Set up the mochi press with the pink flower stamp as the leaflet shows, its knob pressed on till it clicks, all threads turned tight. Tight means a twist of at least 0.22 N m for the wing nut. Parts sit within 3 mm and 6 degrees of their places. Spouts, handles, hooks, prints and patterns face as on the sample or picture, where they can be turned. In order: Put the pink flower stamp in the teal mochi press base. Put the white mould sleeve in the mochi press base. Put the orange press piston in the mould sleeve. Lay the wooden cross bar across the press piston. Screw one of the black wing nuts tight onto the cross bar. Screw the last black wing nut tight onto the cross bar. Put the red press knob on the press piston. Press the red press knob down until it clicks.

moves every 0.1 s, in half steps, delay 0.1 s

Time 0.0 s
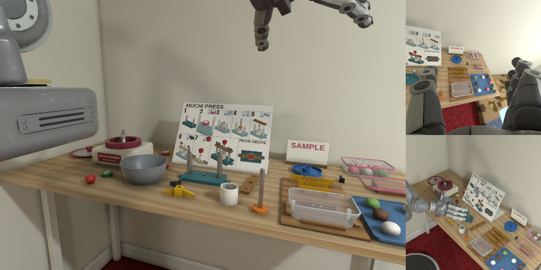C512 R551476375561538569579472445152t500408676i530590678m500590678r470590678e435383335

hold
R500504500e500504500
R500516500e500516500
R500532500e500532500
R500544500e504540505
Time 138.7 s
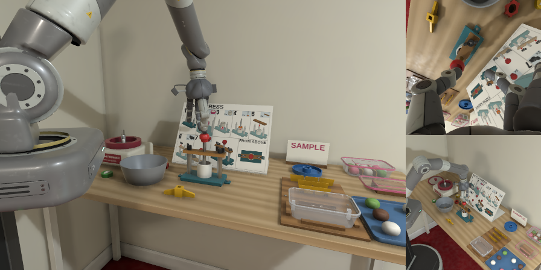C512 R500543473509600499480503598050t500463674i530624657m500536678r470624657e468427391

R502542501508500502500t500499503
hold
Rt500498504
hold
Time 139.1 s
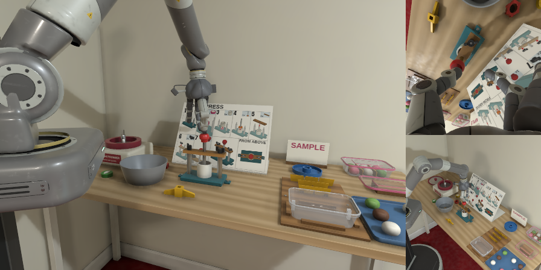C512 R500543473510599497480505598050t500463675i530624657m500536678r470624657e468427392

R503538499t500493504m500505500
R503528499t500492503
R504516498t500491503
R502504497t500491502
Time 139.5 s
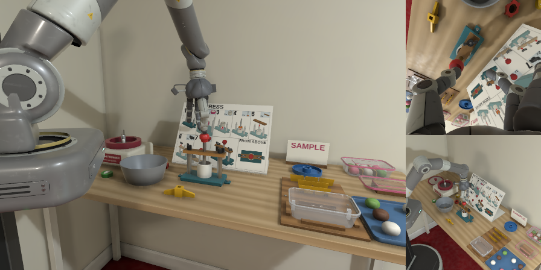C512 R500543473509600498480504598056t500460676i530624657m500539678r470624657e468427392

R502494497
R502490497t500493501
R502486497t500498499
R499474497504500500500t500503498
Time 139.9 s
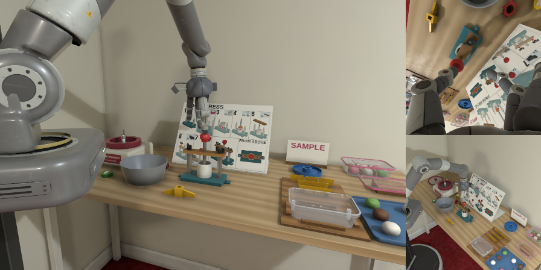C512 R501541473509600501480501598064t500453678i530624657m500540678r470624657e467426390

R496460495505500499500t500504498
R490448485509500496500
R486440476515500495500t500502499
R480438467521500491500
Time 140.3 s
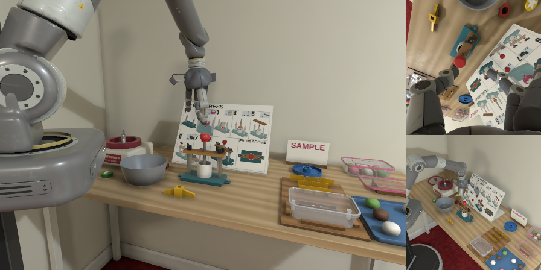C512 R499532471511599507479495598061t500456676i530624657m500540678r470624657e462421384

R475444460524500491500
R472454461524498491500
R476464465522498490500
R485476475516500493500
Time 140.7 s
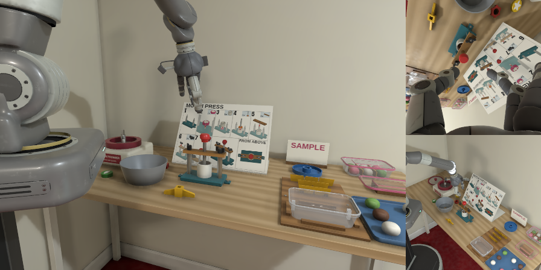C512 R494520463518595525478479595060t500457676i530624657m500540678r470624657e441412370

R491486483509500496500
R498494492505500499500
hold
hold
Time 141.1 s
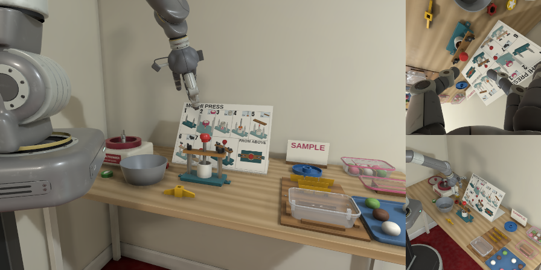C512 R492517460521592532477473594060t500457676i530624657m500540678r470624657e427410365

hold
hold
hold
hold
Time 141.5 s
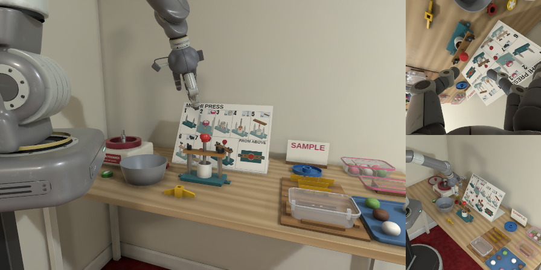C512 R492517460521593532477473594060t500457676i530624657m500540678r470624657e427410365

hold
hold
hold
hold
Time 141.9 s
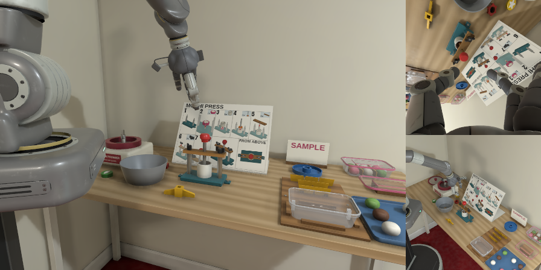C512 R492517460521593531477473594060t500457676i530624657m500540678r470624657e427410365

hold
hold
hold
hold
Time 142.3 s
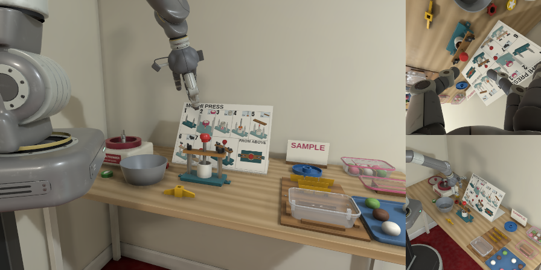C512 R492517460521593531477473594060t500457676i530624657m500540678r470624657e427410365

done
